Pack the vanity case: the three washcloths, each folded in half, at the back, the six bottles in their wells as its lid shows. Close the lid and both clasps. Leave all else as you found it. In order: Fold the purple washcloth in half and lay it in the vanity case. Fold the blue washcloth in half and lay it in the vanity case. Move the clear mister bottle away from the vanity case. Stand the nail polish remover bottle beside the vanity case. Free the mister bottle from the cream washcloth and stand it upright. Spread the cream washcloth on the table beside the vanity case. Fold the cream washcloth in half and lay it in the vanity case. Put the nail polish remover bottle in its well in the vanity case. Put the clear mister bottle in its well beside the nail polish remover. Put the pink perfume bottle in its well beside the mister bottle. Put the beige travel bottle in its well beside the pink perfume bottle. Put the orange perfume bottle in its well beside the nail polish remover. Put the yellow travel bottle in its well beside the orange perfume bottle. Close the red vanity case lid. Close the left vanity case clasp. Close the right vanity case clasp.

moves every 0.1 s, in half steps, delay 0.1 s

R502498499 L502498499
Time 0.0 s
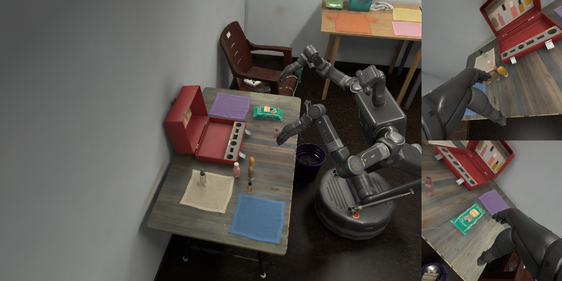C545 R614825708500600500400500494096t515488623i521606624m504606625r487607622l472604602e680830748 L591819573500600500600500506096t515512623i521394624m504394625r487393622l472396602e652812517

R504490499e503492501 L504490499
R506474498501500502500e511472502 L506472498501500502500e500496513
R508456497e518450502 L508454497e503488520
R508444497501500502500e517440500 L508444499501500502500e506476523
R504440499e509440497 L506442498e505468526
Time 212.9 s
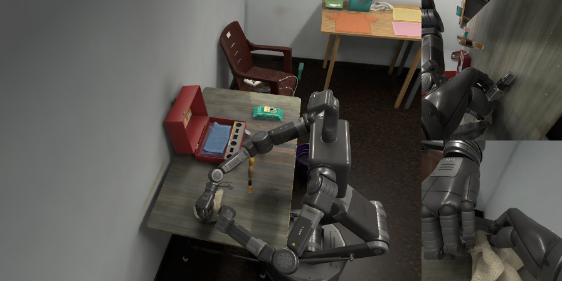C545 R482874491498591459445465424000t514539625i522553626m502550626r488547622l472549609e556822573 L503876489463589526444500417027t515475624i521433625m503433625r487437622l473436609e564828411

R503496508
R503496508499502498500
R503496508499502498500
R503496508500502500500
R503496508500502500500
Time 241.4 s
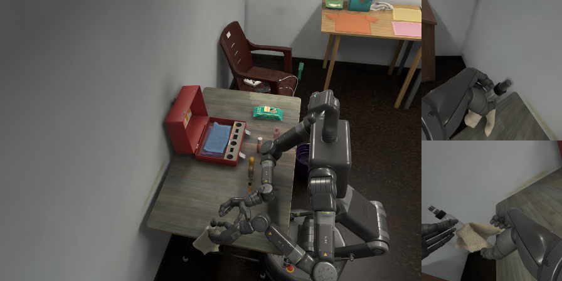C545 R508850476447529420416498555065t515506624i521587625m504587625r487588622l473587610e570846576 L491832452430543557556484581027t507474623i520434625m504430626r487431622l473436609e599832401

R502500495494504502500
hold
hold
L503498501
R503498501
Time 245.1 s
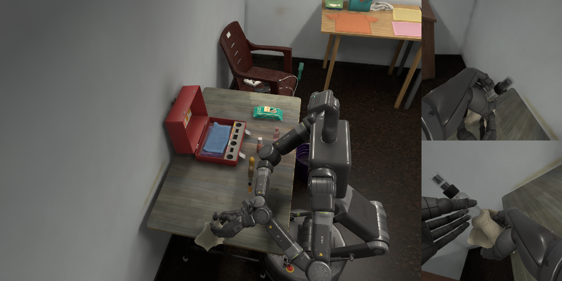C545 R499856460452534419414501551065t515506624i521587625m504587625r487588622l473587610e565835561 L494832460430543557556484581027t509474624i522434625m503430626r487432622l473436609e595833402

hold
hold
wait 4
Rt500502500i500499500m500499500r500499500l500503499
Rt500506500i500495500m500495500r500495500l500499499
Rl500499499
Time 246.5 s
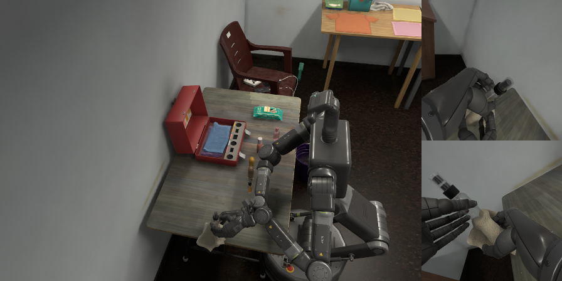C545 R499856460452534419414501551048t515515624i521578625m504578625r487579622l474582611e565835561 L494832460430543557556484581027t508474623i522435625m503430626r487431622l473436609e595833402

Rt500504500i500495500m500495500r500495500
Rt500503500i500495500m500495500r500495500
Rt500503500i500495500m500496500r500495500
Rt500503500i500495500m500496500r500495500
Rt500503500i500495500m500496500r500495500
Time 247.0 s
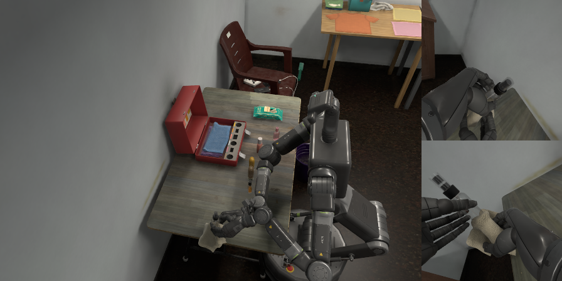C545 R499856460452534419414501551035t515520624i521571625m504570625r487571622l472590609e565835561 L494832460430543557556484581027t508474623i522435625m503430626r487431622l473436609e595833402

Rt500503500i500495500m500496500r500495500
Rt500503500i500494500m500495500r500495500
Rt499503500i500494500m500496500r500495500
Rt499503500i500494500m500495500r500495500
Rt500504500i500494500m500495500r500494500
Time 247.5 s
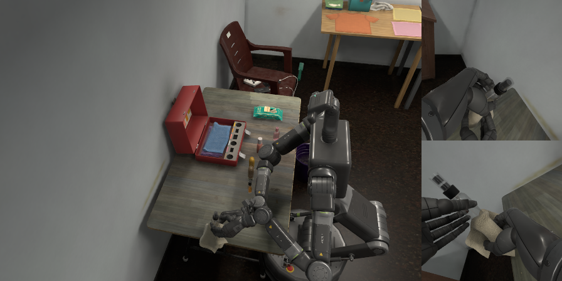C545 R499856460452534419414501551023t515525624i521563626m504564625r488563622l472590609e565835561 L494832460430543557556484581027t508474623i522435625m503430626r487431622l473436609e595833402

Rt500504500i500493499m500495500r500494500
Rt500504500i500493499m500495500r500494500
Rt500504500i500494500m500495500r500494500
Rt500504500i500495500m500495500r500494500 Li498523491r501506499
Rt500504500i500494499m500495500r500494500
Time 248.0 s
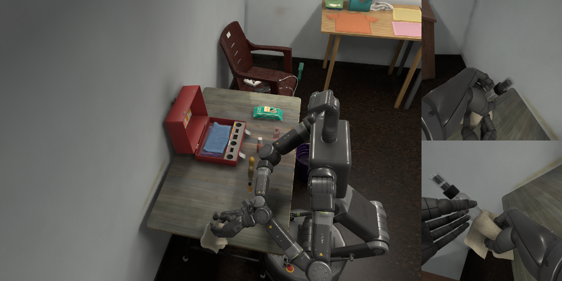C545 R499856460452534419414501551008t515531624i521554626m504555625r488553622l472590609e565835561 L494832460430543557556484581027t507474623i522435625m503430626r487431622l473436609e595833402

Rt500504500i500493498m500495500r500495499
Rt500505500m500495500
Rt500506500m500495500
Rt500505499i499497499m500498499r500499500
Rt502523492i498487495m500493496
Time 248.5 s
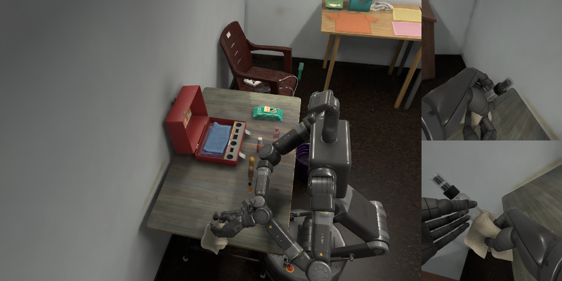C545 R499856460452534419414501551003t515532626i522551626m504550627r488548621l472590609e565835561 L494832460430543557556484581027t507474623i520434625m503430626r487431622l473436609e595833402

Rt505538481i497478490m501488493l500499500
Rt507545474i496473486m501486492l500498501
Rt507545474l500498501
Rl500498501
Rm501486492l501499500
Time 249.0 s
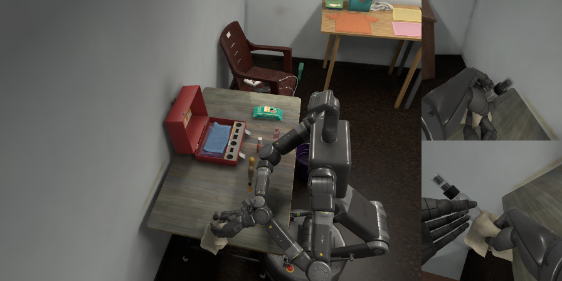C545 R499856461452534419414501551000t515535625i521550625m505549626r488547621l472588610e565835561 L494832460430543557556484581027t507474623i520434625m503430626r487431622l473436609e595833402

Ri496474486
Rt506544474
Rt506545474l500499500
hold
hold
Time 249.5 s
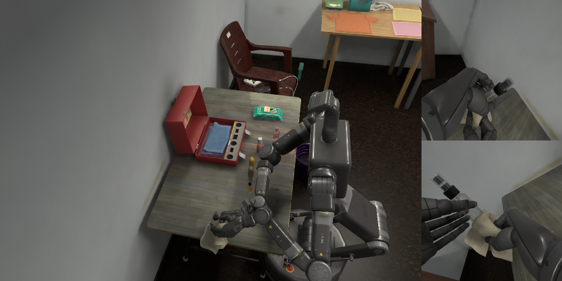C545 R499856461452534419414501551000t515535625i522550626m503548626r488547621l473587610e565835561 L494832460430543557556484581027t507474623i520434625m503430626r487431622l473436609e595833402

Rl500499500
hold
hold
hold
hold
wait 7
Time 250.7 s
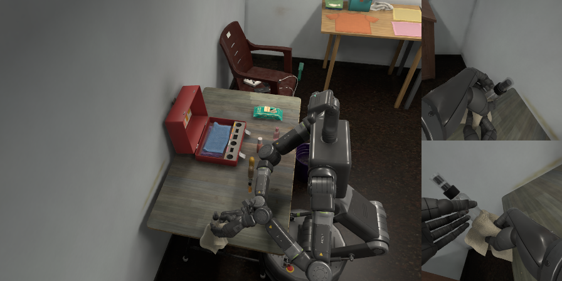C545 R499856460452534419414501551000t515536625i522550626m503548626r488547621l473585610e565835561 L494832460430543557556484581027t507474623i520434625m503430626r487431622l473436609e595833402

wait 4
R500498500502498499500
L500498500
R500496500503498501500 L499498496
R500496500504496501500e503502497 L497498492
R497496499506494498500 L497498491501500497500
R496498499506494498500 L495500487
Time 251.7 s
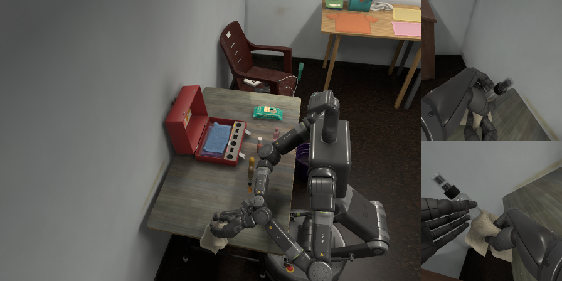C545 R498856460454536419413500549000t515536625i522550626m503548626r488547621l473585610e565835561 L493832459430543557556483581027t507474623i520434625m503430626r487431622l473436609e595832401

R495496498508494499500 L495500485501500497500
R495496498508494499500e500498494 L495500485
R495496498508494497500 L495498485501500497500
R496496499508494497500 L495500487
R497496499508494499500 L495500487501500497500
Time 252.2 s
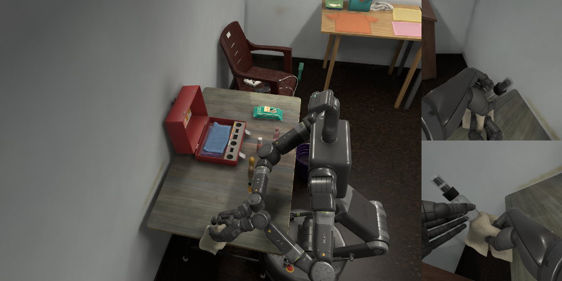C545 R497856459459543419410498544000t515535625i522550626m503548626r488547621l473585610e564833561 L491833454432544558556481581027t507474623i520434625m503430626r487431622l473436609e597831400

R496498499508494499500 L495504487t509459482r501507498
R496498499508492499500 L495506487501498497500
R496500501510488499500 L499508490503498497500
R495502504512486498500t506545474 L499508492504500499500e512498498
R496502506512486498500 L499510492504500499500m502515495r501505499
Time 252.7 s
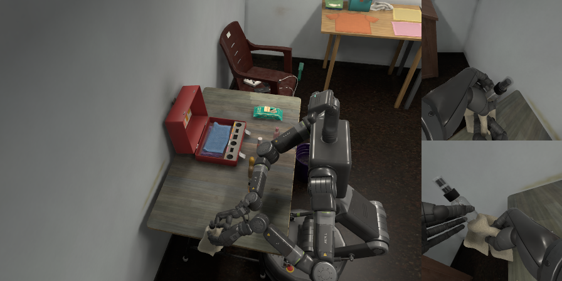C545 R496856458467550420407496536000t515535625i522550626m503548626r488547621l473585610e562829562 L490835451432544559555478580027t508474624i520434625m503430626r487432622l473436609e599831400

R498502505511486501500 L499512492506500498500
R498504505511486501500 L500512494506500498500
R498504505513486500500 L498512494506500500500
R496502506513486500500 L498514494
R496504506512486498500 L500514494504500499500
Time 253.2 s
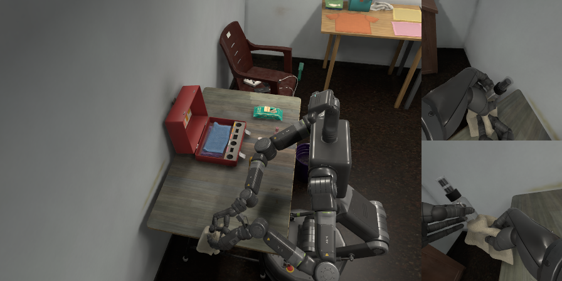C545 R495858459477559423403493523000t516536625i522550626m503548626r488547621l473585610e559825564 L490838449433542561555473579027t509474624i520434625m505430626r487432622l473436609e601832401

R496504506511486501500 L501514496506500498500
R500504506511488501500e494494502 L501514496
R500506506511488501500 L501516497504500499500
R500506506511488502500e498498501 L502514499504500499500t506458481m500514495
R499504509510490503500 L500514500504500499500
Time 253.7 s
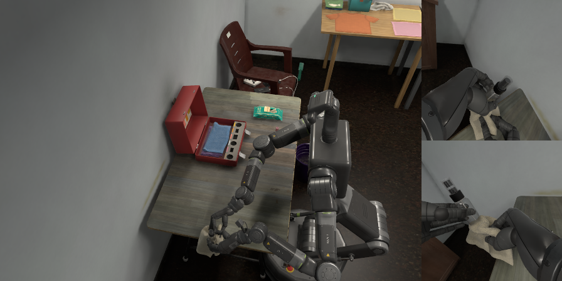C545 R494860460486567427401491511000t516536625i522550626m503548626r488547621l473585610e557822565 L489843447433540563554468578027t509474624i520434625m505431626r487433622l473436609e603835402

R499506509510490503500e500498500 L502516499504500499500
R499506509511490502500e501498497 L503516501
R500506506511488502500e501498497 L503516501503500501500
R500506506510488503500 L500514500504500501500
R501506508510490503500 L500516500
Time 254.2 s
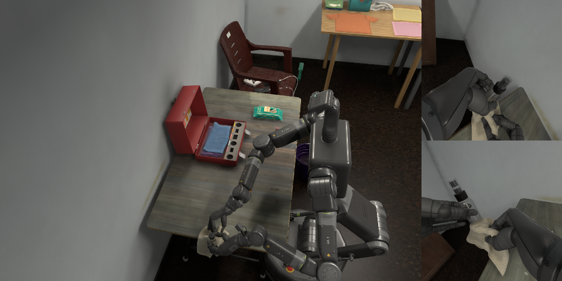C545 R494863462490573432401488501000t516536625i522550626m503547626r488547621l473585610e557822565 L489847448433538564554465577027t509474624i520434625m504431626r487433622l473436609e605837403

R501506508511490502500e499496498 L501516502502500499500
R501506508511490502500e501500496 L503516501504500499500t505458481
R500506506510490503500e501500496 L502514499
R500504506507492502500 L502512499502500499500
R500502506507494502500e501502497 L502508499
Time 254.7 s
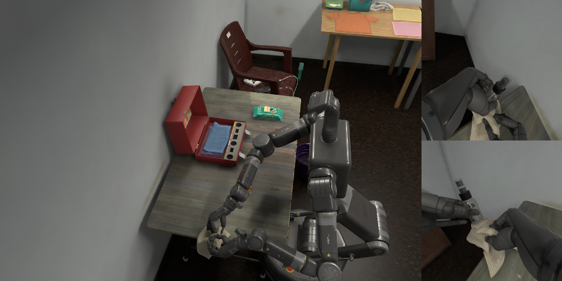C545 R494865463494579439401486491000t516536625i522551626m503547625r488547621l473585610e557821565 L489852448434536566554462575027t509474624i520434625m504431626r488434622l473436609e606839405

R502500506504494501500 L502504499
L502502499
Lt504458481
hold
hold
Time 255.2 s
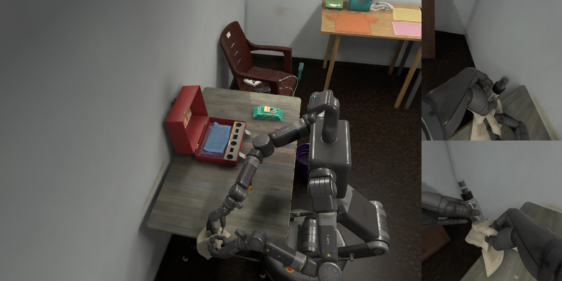C545 R494866464497581441402486486000t517536625i522551626m503547625r488547621l473585610e557821565 L489854448434536566554461575027t509474624i520434625m504431626r488434622l473436609e606840405

hold
hold
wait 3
R501498504501500502500 L500498500
R502500506503500501500 L500500500t503458481
R502500506 L502502499
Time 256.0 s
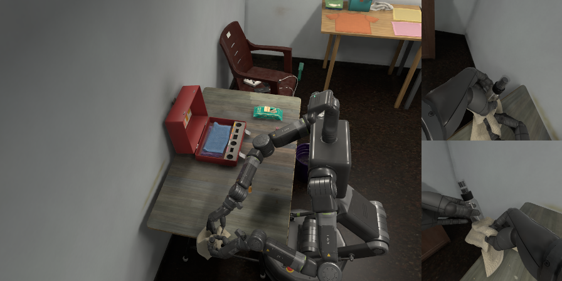C545 R494867464496581442402485486000t517536625i522551626m503547625r488547621l473585610e557821565 L489854448434536566554461575027t509474624i520434625m504431626r488434622l473436609e606840406

R502500506503500501500 L503504501499500498500e500490494
R502502506505500502500 L503508501e498492494
R502502506505498502500 L501510502e499498498
R502502506507498502500 L501510502497502499500e501502502
R502502506507500502500 L501508504e501502502
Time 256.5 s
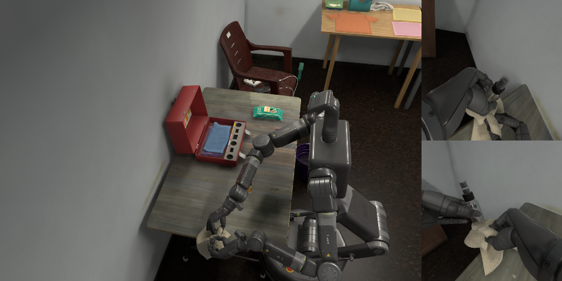C545 R494868464496583445402485484000t517536625i522551626m503547625r488547621l473585610e557821565 L489856449434536566553460574027t508474623i520434625m504431626r488434622l473436609e606839405

R502504506505500502500 L503512503497500497500
R503504508505498502500e505508496 L503512501
R503504508507498502500e506510494 L503510501
R504504505507500502500e504510494 L503512501497500499500
R504504505507500502500e502506493 L503512503
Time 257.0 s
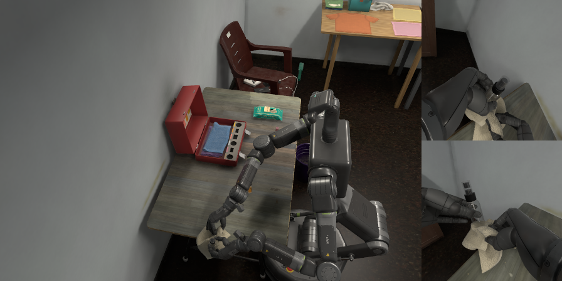C545 R494870465494587450403484483000t517536625i522551626m503547625r488547621l473585610e558822564 L490860450435538567553459574027t508474623i520434625m504431626r488434622l473436609e606841406

R502502506507498502500e502500495 L501510504497500497500
R502502506505498502500 L501510504
R504504505505500502500 L503510501
R503504508507500502500 L503512501497500499500
R502504506507500502500 L503512501
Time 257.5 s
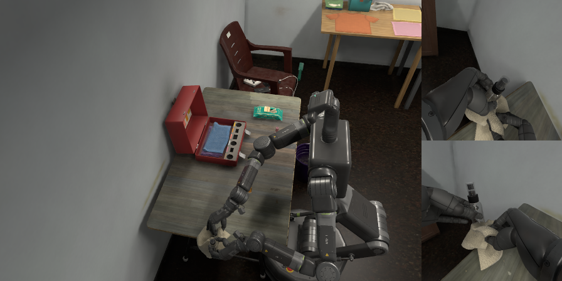C545 R494872466493589455403483481000t517536625i522551626m504547625r488547621l473585610e558822563 L490863451436539566552458575027t508474623i520434625m504431626r488434622l473436609e606842407

R502504506508500504500 L501512504497500497500
R502504506506498504500 L503512501
R502502506505498502500e504508494 L503512501
R502504506507498502500e506510492 L503512501
R503504503507498502500 L501512502
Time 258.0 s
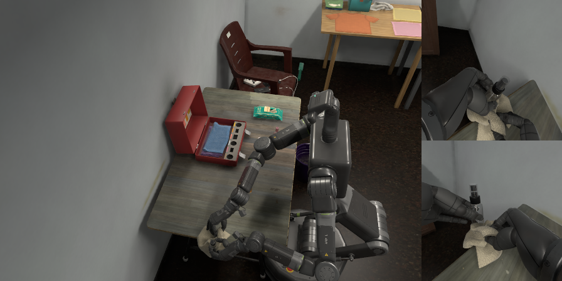C545 R494874467492591460404482479000t517536625i522551626m504547625r488547621l473585610e558823562 L490867451437540566551458575027t507474623i520434625m504430626r488433622l473436609e606843408

R503504503507498502500 L501512504
R503504503507498502500 L503512503
R503504503507498502500 L503512503
R501506504507498502500 L502512506
R502506506507498502500 L502510506
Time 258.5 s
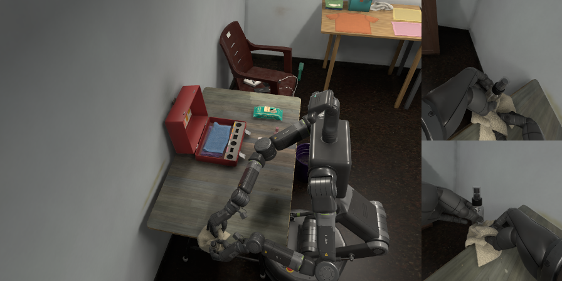C545 R495875467491594466405482475000t517536625i522551626m504547625r488547621l473585610e559823560 L490870452437541566551458575027t507474623i520434625m504430626r488433622l473436609e607845410

R503506509505498502500 L503508508
R503506514 L504506511
R501506516 L505504513
R501506516 L504502511
R501506515 L503502509
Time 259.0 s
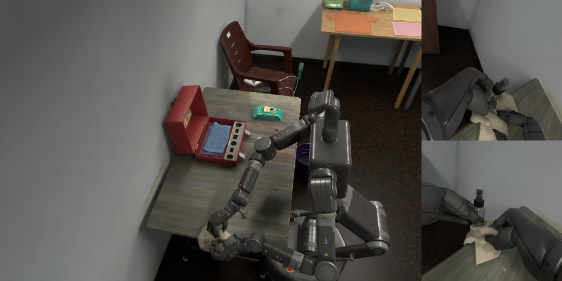C545 R495875468490594468406481473000t518537624i522552626m504547625r488547621l473585610e558823561 L491871453436541566551459575027t507474623i520434625m504430626r488433622l473436609e607847412

R501504515 L503502509t506459482m500515494r500504499
hold
hold
hold
hold
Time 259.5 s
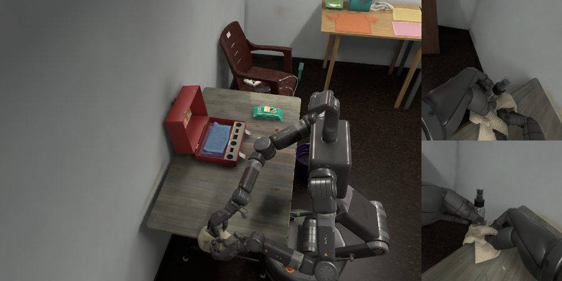C545 R495875469490594468406481474000t518538624i522552626m504547625r488547621l473585610e558823562 L491871454436541565551459575027t507474623i520434625m504430626r487432622l473436609e607848412

hold
hold
hold
Lt507459482
hold
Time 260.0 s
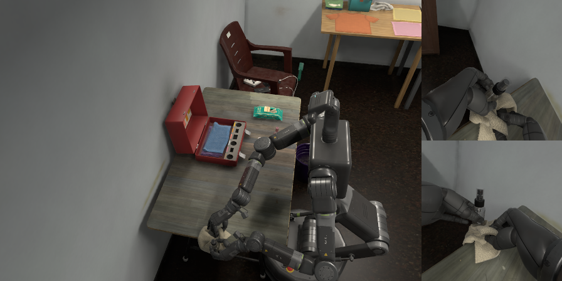C545 R495875469490594468406481474000t518538624i522552626m504547625r488547621l473585610e558823562 L491871454436541565551459576027t507474623i520434625m504430626r487432622l473436609e607848412

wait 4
R499506515
hold
R500506517
hold
R500506517 Lt508459482r499503500
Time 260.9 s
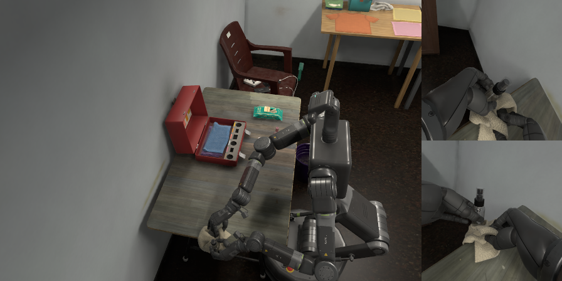C545 R496876469490594468406481473000t518538624i522552626m504546625r488547621l473585610e558823563 L491871454436541565551459576027t507474623i520434625m504430626r487432622l473436609e607848412

R500504517
R500504517
R500506517
R500506519
L502502506
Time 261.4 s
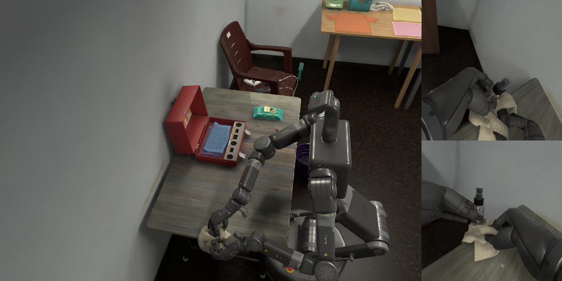C545 R496876470490594467406481473000t518538624i523553626m504546625r488547621l473585610e558824564 L491871454436541565551459575027t508474623i520434625m504430626r486432622l473436609e607848412

R498504518
R498504518
R498504520
Lr501504499
hold
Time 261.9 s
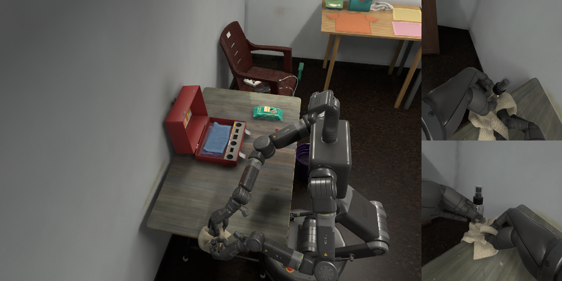C545 R496876471490594468406481473000t518539624i523553627m504546625r488547621l473585610e558824566 L491872454436541565551459575027t508474623i520434625m504430626r486432622l473436609e607848412

hold
hold
hold
hold
hold
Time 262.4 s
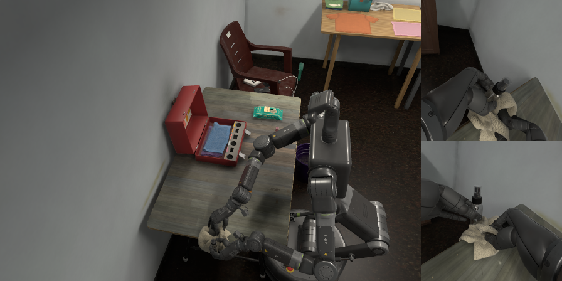C545 R496876472490594468405481474000t518539624i523553627m504546625r488547621l473585610e558824566 L491872454436541566551459575027t508474623i520434625m504430626r487433622l473436609e607848413

hold
R499504511
R500504513
R501504515
R499504515
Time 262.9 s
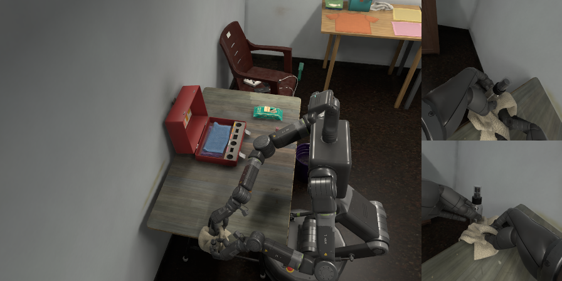C545 R496876472490594468406481473000t518539624i523553627m504546625r488547621l473585610e558824567 L491872454437541566551459575027t508474623i520434625m504430626r487433622l473436609e607848412

R499504515
R501504515
R501504515
R501504516
R501502515
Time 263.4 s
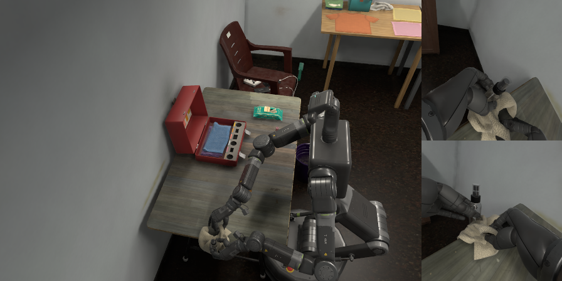C545 R497876474490594468406481473000t518539624i523553627m504546625r488547621l473585610e558824568 L491872454437541566551459575027t508474623i520434625m504430626r487433622l473436609e607848412

R501504515
R501504515
R501502516
R500502517
R500502517
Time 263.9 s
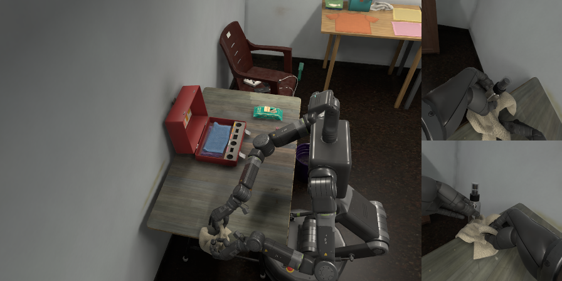C545 R497876475490594468406481474000t518539624i523553627m504546625r488547621l473585610e558825570 L491872454437541566551458575027t508474624i520434625m504431626r487433622l473436609e607848412

R502502518
R500502519t503541475
R500502519
R500502519 Lt505458481r500502500
R501502521
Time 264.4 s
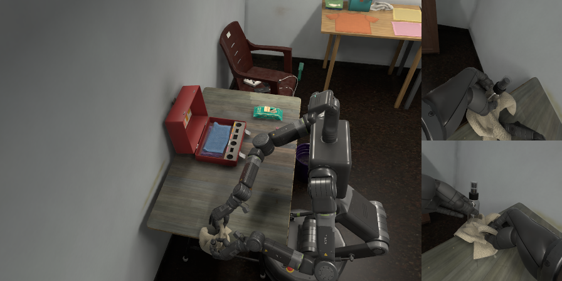C545 R497876476490594468406481473000t519539624i523554627m504546624r488547621l473585610e557825571 L491872454437541566551458575027t509474624i520434625m504431626r487434622l473436609e607848412

R501502521i495469484
hold
R500502517
hold
hold
